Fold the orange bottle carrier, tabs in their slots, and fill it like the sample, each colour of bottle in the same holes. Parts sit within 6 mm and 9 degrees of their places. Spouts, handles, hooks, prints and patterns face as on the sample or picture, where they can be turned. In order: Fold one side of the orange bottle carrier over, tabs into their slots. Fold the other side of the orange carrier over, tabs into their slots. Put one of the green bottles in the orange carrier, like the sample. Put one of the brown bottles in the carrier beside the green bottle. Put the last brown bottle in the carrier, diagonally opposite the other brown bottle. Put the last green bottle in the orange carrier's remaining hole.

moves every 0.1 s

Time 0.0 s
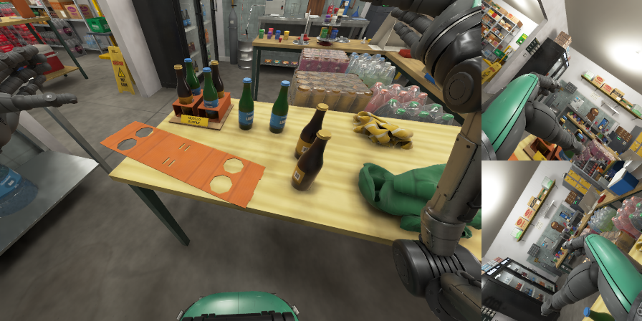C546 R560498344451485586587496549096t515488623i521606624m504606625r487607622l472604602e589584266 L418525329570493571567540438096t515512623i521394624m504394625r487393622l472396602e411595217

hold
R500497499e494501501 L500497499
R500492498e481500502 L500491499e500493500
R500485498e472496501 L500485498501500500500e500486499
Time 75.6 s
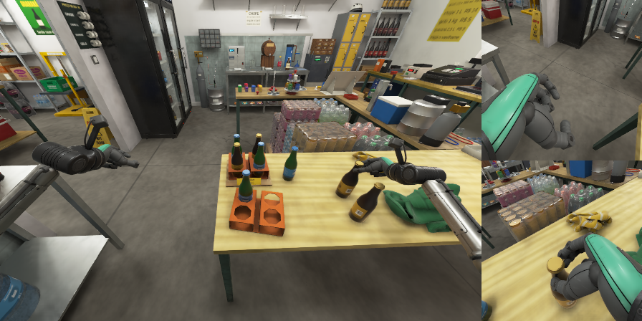C536 R622603377456571555579500562024t515528624i523566625m506568625r490540563l479540556e608581252 L408583365542577549576500435025t517481606i517425607m506456574r490460566l479461559e385574247

Ri498487496m499489496r500500497
Rr500500497l500500498
Rr500500497l500500498
Rl500500498
R501500499r500501497l500501498
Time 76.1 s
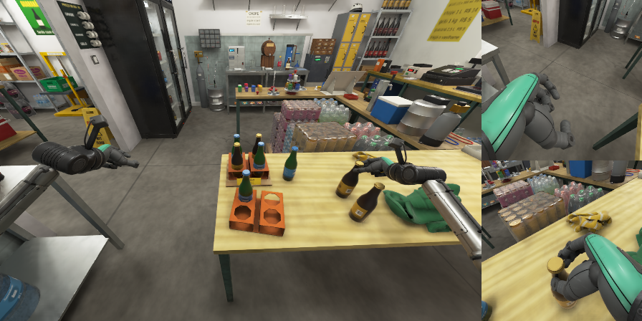C536 R622603378456571556579500562024t515528624i523566625m506568625r490540559l479540553e608581252 L408583365542577549576500435025t517481606i517425607m506456574r490460566l479461559e385574247

Rl500501498
hold
Rr500501499l500501499
hold
R501494500500499500500r500502499
R501485500500497500500
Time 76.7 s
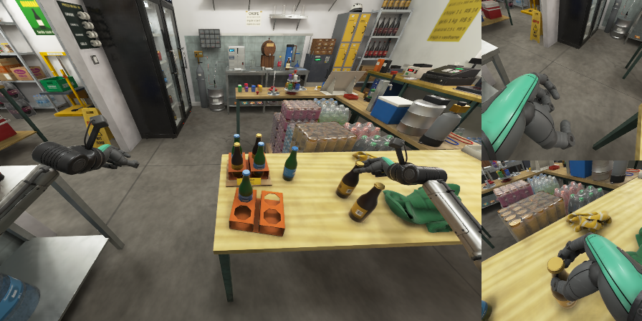C536 R622603377456571555578500562024t515528624i523566625m506568625r490542556l478542551e609581252 L408583365542577549576500435025t517481606i517425607m506456574r490460566l479461559e385574247

R500472501500492500500t504524492
R498461501500486500500t504527490i499485495m500487495
R489457498501480500500t505531488i498483494m500485494
R475461495501476500500t505532487i498482494
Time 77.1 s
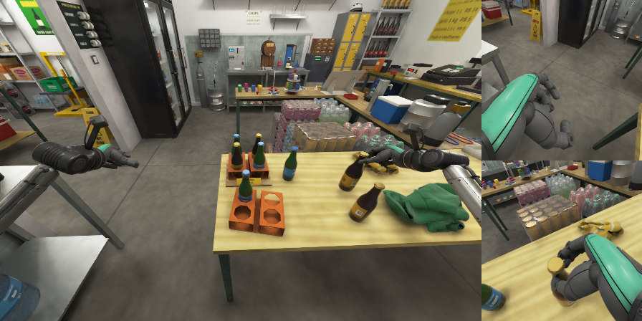C536 R620589377446571546565500576023t514528624i524566625m506568625r490543556l478542551e613574254 L408583365542577549576500435025t517481606i517425607m506456574r490460566l479461559e385574247

R462473493501475500500t506534486i497481494m499482493
R454486492500475501500
R449496491500475501500
R448499491500474501500
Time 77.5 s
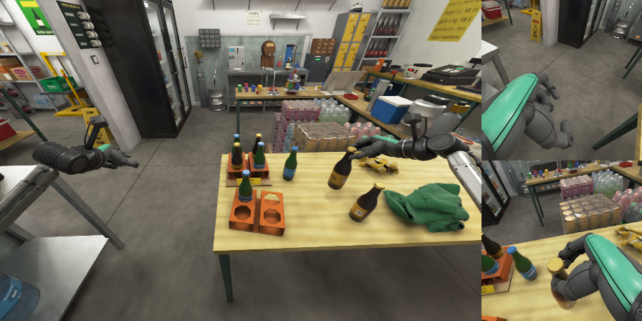C536 R601582373433571523533500594023t514528624i522565625m505567625r490543556l478542551e612573258 L408583365542577549576500435025t517481606i517425607m506456574r490460566l479461559e385574247

R448499491500474501500
R448498491500475500500
R447499491500475500500
R447499492500475501500
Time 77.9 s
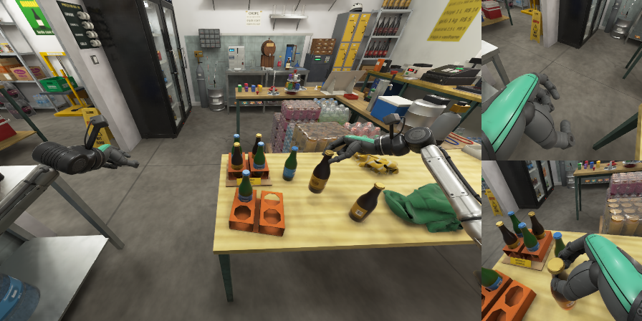C536 R581582369430571500500500600023t514528624i522565626m505567625r490543556l478542551e607574265 L408583365541577549576500435025t517481606i517425607m506456574r490460566l479461559e385574247

R447498492500475501500
R447498492500475500500
R448498491500475500500
R449498491500476501500
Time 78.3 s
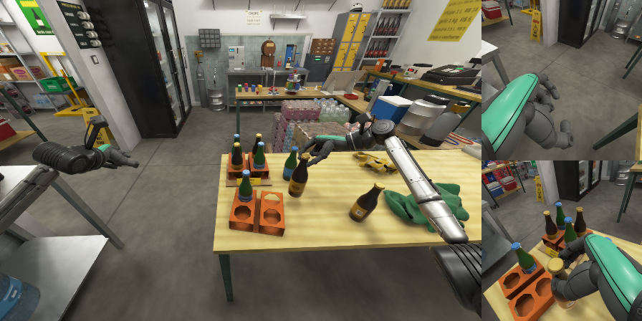C536 R555582364436571471459500591023t514528624i522565626m505567625r490543556l478542551e599574276 L408583365541577549576500435025t517481606i517425607m506456574r490460566l479461559e385574247

R453499492500478501500
R459500493500481500500
R468504495500485500500
R477508496500488500500
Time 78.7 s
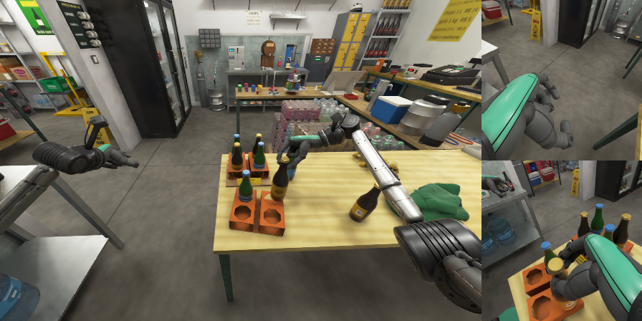C536 R538583361447571454434500575023t514528624i522565626m505567625r490543556l478542551e589573286 L408583365542577549576500435025t517481606i517425607m506456574r490460566l479461559e386574247

R486507497500492500500
R495503499500496500500
hold
hold
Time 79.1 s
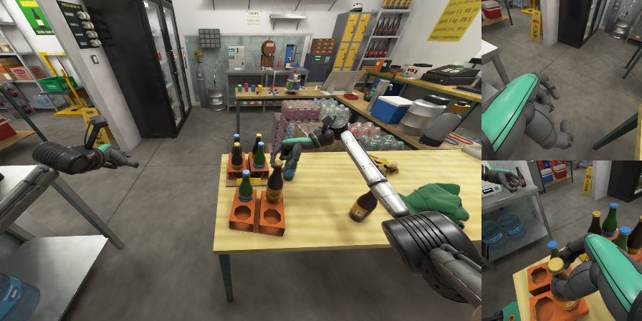C536 R534586360451571449428500570023t514528624i522565626m505567625r490543556l478542551e586572288 L408583365542577549576500435025t517481606i517425607m506456574r490460566l479461559e385574247

hold
R500500501
R500501503500501500500
R500501504
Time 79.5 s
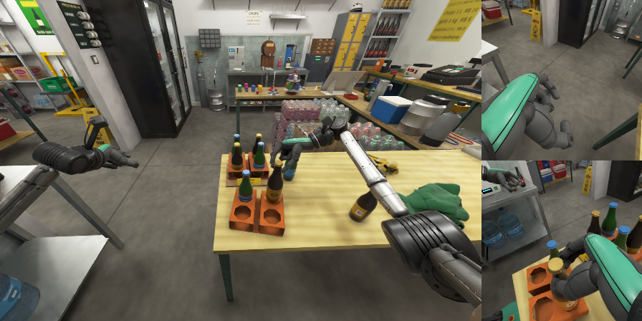C536 R534586361451571450429500570023t514528624i522565626m505567625r490543556l478542551e585572288 L408583365542577549576500435025t517481606i517425607m506456574r490460566l479461559e385574247

R500500504
R500502502
R500505500
R500506499
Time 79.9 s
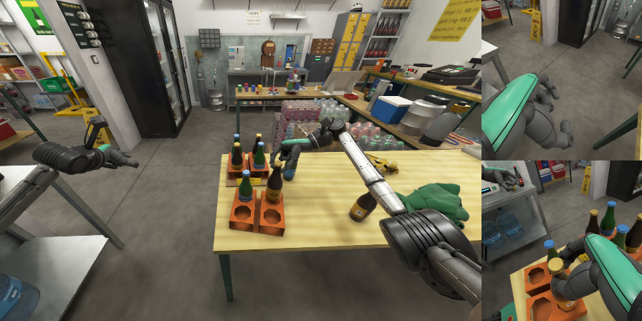C536 R534588362450571450429500570023t514528624i522565626m505567625r490543556l478542551e585572289 L408583365542577549576500435025t517481606i517425607m506456574r490460566l479461559e385574247

R500506499
hold
hold
hold
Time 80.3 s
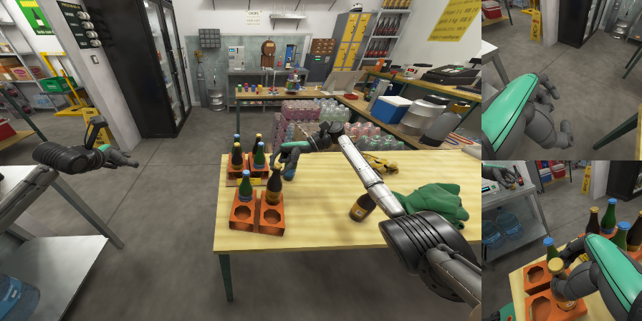C536 R534590362450571450429500570023t514528624i522565626m505567625r490543556l478542551e584573288 L408583365542577549576500435025t517481606i517425607m506456574r490460566l479461559e385574247

hold
hold
hold
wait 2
R500507499
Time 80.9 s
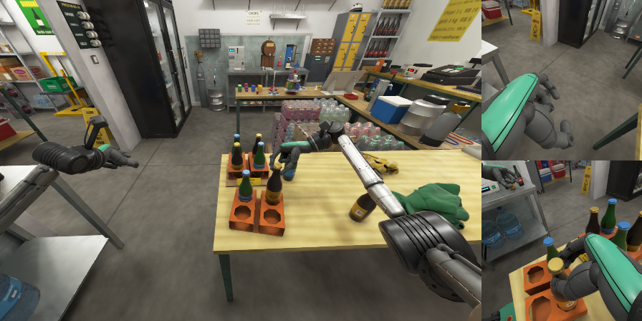C536 R534590362450571450429500570023t514528624i522565626m505567625r490543556l478542551e584573288 L408583365542577549576500435025t517481606i517425607m506456574r490460566l479461559e385574247

R500516498
R500521498501500501500
R500519499t504535486i499480493
R500516499
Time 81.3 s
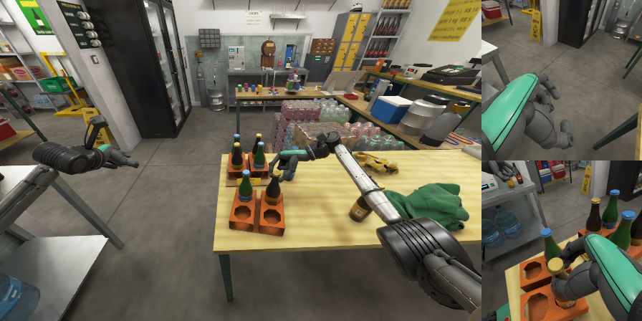C536 R534600361450571451429499570023t514528624i524565626m505567625r490543556l478542551e584575287 L408583365542577549576500435025t517481606i517425607m506456574r490460566l479461559e385574247

R500511499
R500506499
hold
hold
Rt502519495i498490497m500491497
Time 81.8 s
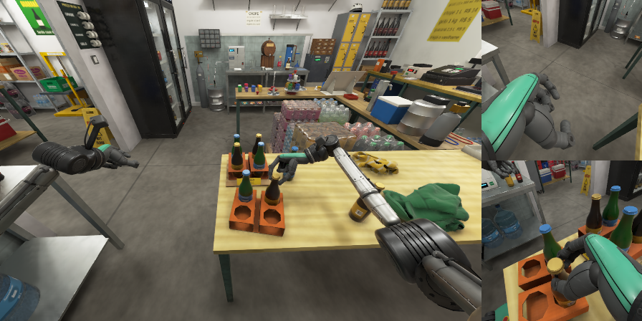C536 R534602361450571451429499570023t514528624i525565626m505567625r490543556l478542551e583576287 L408583365542577549576500435025t517481606i517425607m506456574r490460566l479461559e385574247

R500500499t499500500i499500500m500499500
Rt500499500i500501500m500501500
Rt500499500i500501500m500502500
Rt500499500i500501500m500502500
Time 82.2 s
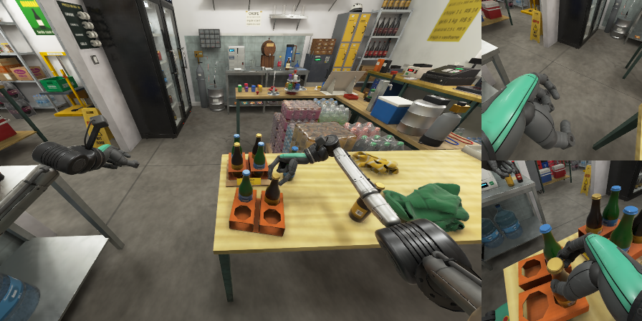C536 R534602361450571451429499570027t514525624i524567626m505569625r490543556l478542551e583576286 L408583365542577549576500435025t517481606i517425607m506456574r490460566l479461559e385574247

R501498500t500498500i500502500m500503500
R505491504t500491499i500509499m500509499r500500503l500499503
R510481508501501499500t501488500i500514499m501514500r500499504
R517470510503507498500t501487500i499513499m501513500r500496505l501498506
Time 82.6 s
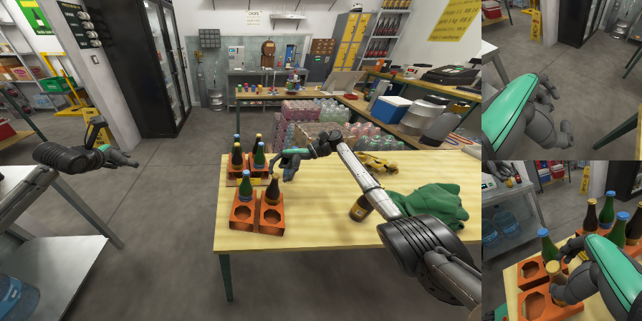C536 R536598363450572451429499571044t514518624i524576625m505578625r490542559l478541553e584574288 L408583365542577549576500435025t517481606i517425607m506456574r490460566l479461559e385574247

R525464509504514496500t501492500m501506500r500498505l500499503e524493492
R535463504504519494500i500503500m500501500r500500504l500500503e534495481
R542466497505521492500t500499500m500499500r500501503l500500502
R547474490505522492500r500500502
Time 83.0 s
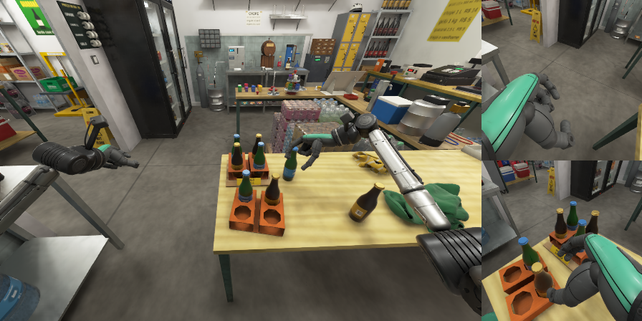C536 R553582365446580473453499588058t515510624i524584625m506584625r490541564l478540558e597572280 L408583365542577549576500435025t517481606i517425607m506456574r490460566l479461559e385574247

R550482486504523491500r500500502
R552488484502523491500l501500501
R552492483502522491500
R552495484501522491500
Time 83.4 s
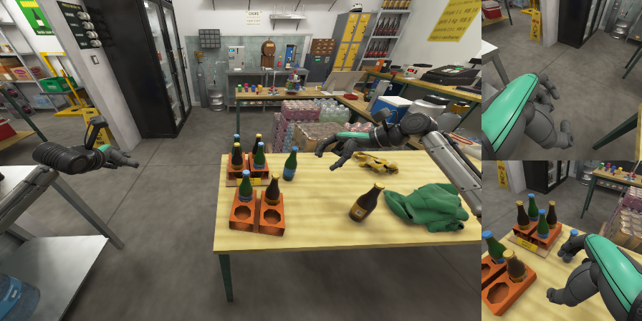C536 R576578359452587494486499599058t515510624i524584625m506583625r490541566l479540559e612569262 L408583365542577549576500435025t517481606i517425607m506456574r490460566l479461559e385574247

R552497484500522490500l500499501
R552499485500522490500
R552501485499522490500
R551504485498522491500
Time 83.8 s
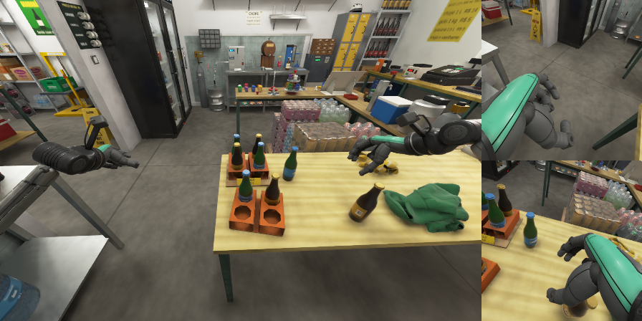C536 R599578353465593508520499598058t515510624i524584625m506583625r490541566l479539560e621562247 L408583365542577549576500435025t517481606i517425607m506456574r490460566l479461559e385574247

R550506486497522491500
R546509488496521492500
R540510489496518493500
R533510491497515494500
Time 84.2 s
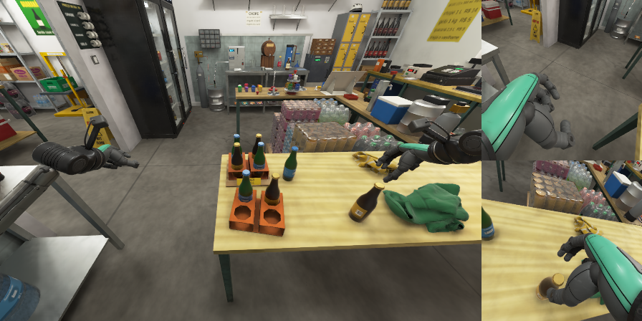C536 R617581347478597512547500588058t515510624i524584625m506583625r490541566l479539560e623562239 L408583365542577549576500435025t517481606i517425607m506456574r490460566l479461559e385574247

R526508493497512495500
R515505496498507497500
hold
hold
hold
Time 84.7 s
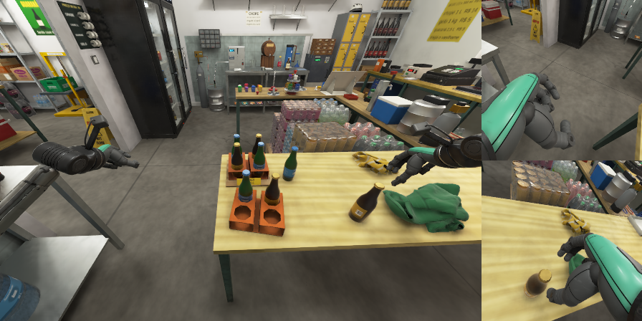C536 R623583346482598512554500584058t515510624i524584625m506583625r490541566l479539560e623562238 L408583365542577549576500435025t517481606i517425607m506456574r490460566l479461559e385574247

hold
hold
hold
R500501500
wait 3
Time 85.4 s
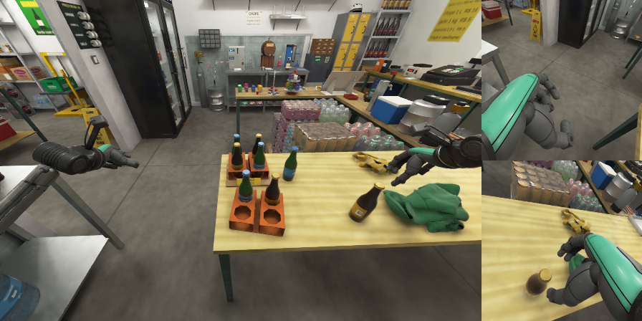C536 R623583346483598512554500584058t515510624i524584625m506583625r490541566l479539560e622562238 L408583365542577549576500435025t517481606i517425607m506456574r490460566l479461559e385574247

R497511501t500505500i500494500m500495500
R495522503
R494528504t500505500i500495500m500495500
R494527503t500504500i500495500m500495500
